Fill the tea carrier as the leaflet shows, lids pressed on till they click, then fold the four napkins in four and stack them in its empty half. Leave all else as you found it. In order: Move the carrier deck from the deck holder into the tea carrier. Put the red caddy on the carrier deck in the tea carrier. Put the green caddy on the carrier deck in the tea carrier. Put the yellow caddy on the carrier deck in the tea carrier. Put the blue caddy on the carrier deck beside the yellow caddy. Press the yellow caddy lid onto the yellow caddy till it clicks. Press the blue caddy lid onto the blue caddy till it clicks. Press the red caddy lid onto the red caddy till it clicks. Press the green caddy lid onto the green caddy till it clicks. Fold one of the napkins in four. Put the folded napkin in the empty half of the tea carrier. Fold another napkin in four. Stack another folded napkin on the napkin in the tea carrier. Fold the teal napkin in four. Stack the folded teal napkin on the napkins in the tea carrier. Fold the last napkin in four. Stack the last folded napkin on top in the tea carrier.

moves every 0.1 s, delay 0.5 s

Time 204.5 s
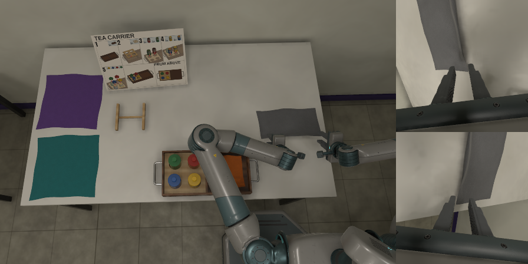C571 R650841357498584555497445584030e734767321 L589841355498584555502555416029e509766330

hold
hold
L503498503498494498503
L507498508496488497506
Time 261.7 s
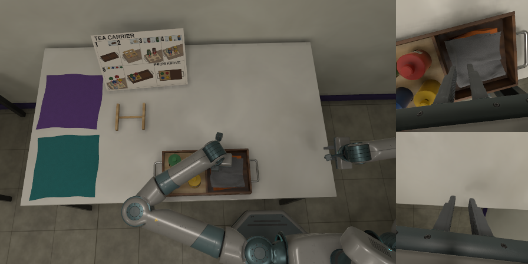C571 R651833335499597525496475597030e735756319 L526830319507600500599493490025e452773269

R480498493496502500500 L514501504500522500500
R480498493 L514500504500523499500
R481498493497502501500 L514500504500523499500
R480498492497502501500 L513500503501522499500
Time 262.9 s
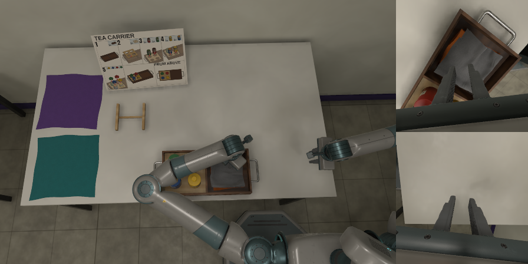C571 R632832329500599514502486599030e716754330 L538829323501600499568499426028e461772287

R480498493497502501500e479497505 L514500504500522500500
R480498493496502500500e480499506 L514500504500522501500
R480498493496502500500e480500506 L514501504501522501503
R480498493496502500500e480502506 L513501504501522501500
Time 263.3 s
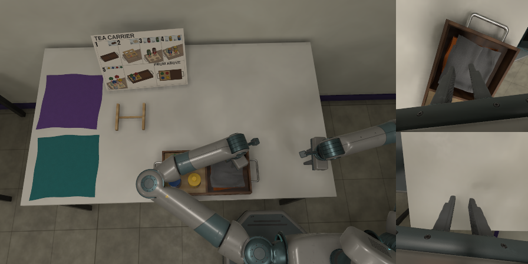C571 R625831327500600509503491600031e708753332 L542829324501600499547499412031e464773292

R481498492 L513501503501522500500
R482498492497501500500 L512500503501521500500
R487498494 L509500502501515500500
hold
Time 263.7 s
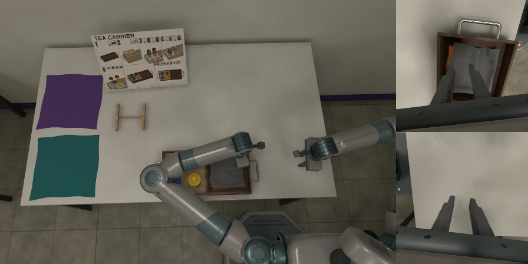C571 R619831325500600505505495600033e702753334 L546830326501600499524499403031e467774296

hold
R500499499
hold
hold
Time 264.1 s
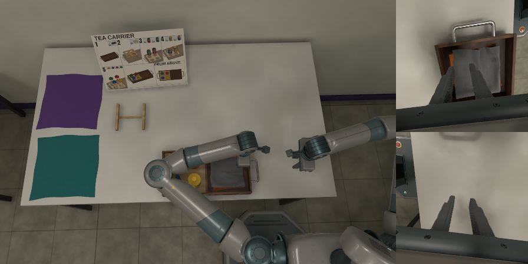C571 R612830323500600501507499600033e695753336 L550830327500600500500500400034e470774300

hold
hold
R502499500
hold
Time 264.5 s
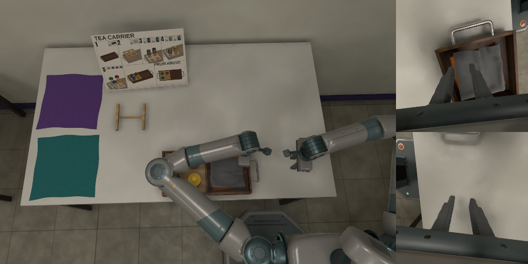C571 R610830323500600500507500600033e693753337 L551830328500600500493500400034e471774301

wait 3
R501497499 L501496499
R501491499e502493500 L501490499e501490502
R501481499e502484500 L501481499e501481502
R501472499e502476500 L501472499e502474501
R501467499e501470499 L501466499e501470502
R501470499e501473500 L501469499e501472502
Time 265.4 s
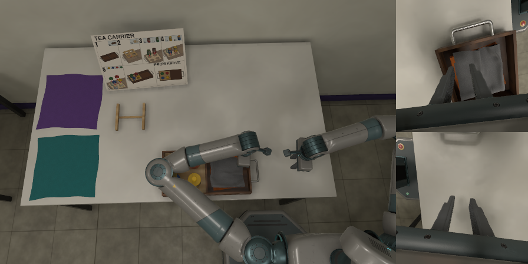C571 R610830323500600500507500600033e693753337 L551830328500600500493500400034e471774301

R501471499e501474500 L501471499e501473502
R501476499e501477501 L501476499e501476501
R501483499e501482501 L501483499e501481501
hold
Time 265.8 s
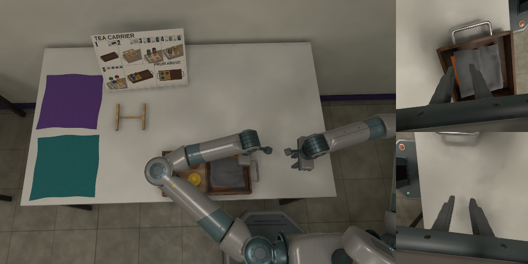C571 R610825323500600500507500600033e693749336 L551826328500600500493500400034e471769301

hold
hold
hold
hold
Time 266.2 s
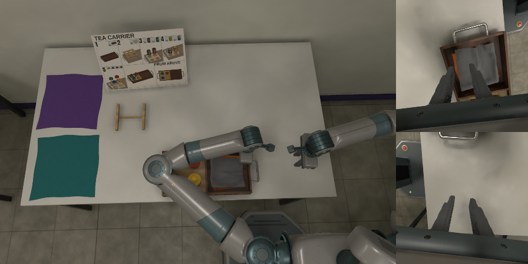C571 R610816323500600500507500600033e693739336 L551816328500600500493500400034e471760301

B500503500
B501508500
B501514501
B502520502
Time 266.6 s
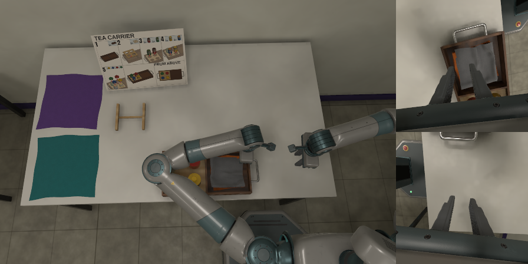C571 R610814323500600500507500600033e693737336 L551814328500600500493500400034e471758301

R498499499 B502525502
B503529502
B503533502
B503538503
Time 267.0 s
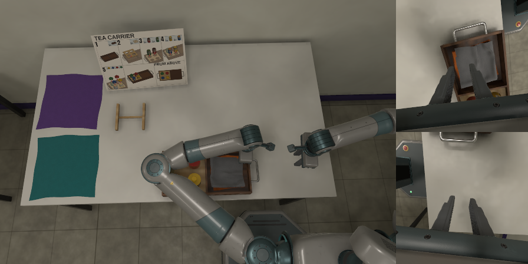C571 R609814323500600500507500600033e692737336 L549814328500600500493500400034e470757301

B504543503
B504547503
B504551504
L500499499 B505554504
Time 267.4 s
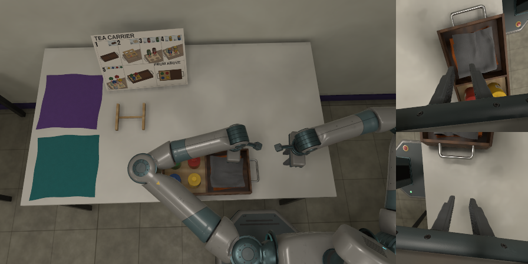C571 R596814324500600500507500600033e681737338 L536814328500600500493500400034e459758301

B505558504
B505561505
B505564505
B506566505
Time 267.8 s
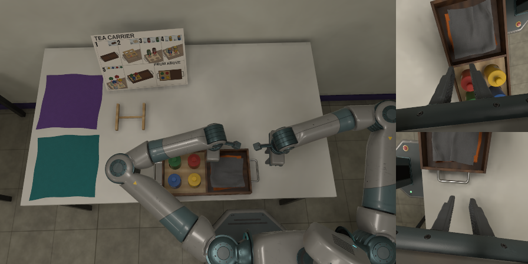C571 R576814325500600500506500600033e661737340 L516814329500600500494500400034e440757301

B506568505
B506569505
B506571505
B506572505
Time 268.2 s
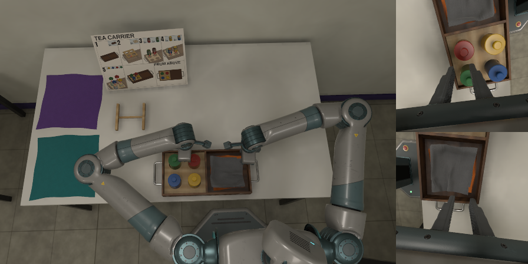C571 R548814327500600500504500600033e634737342 L489814330500600500496500400034e413757301

B507573505
B507573506
B506572506
B506571505
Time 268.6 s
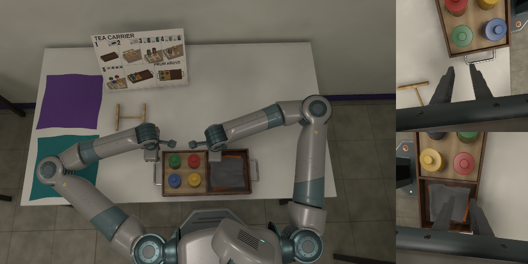C571 R517814328500600500503500600033e603737345 L457814330500600500497500400034e382757300

B506571505
B506570505
B506568505
B506566505
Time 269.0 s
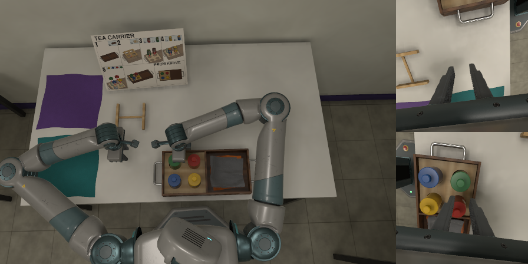C571 R482814329500600500501500600033e569737347 L423814330500600500499500400034e349757299

B505564505
B505561504
B505557504
B505554504
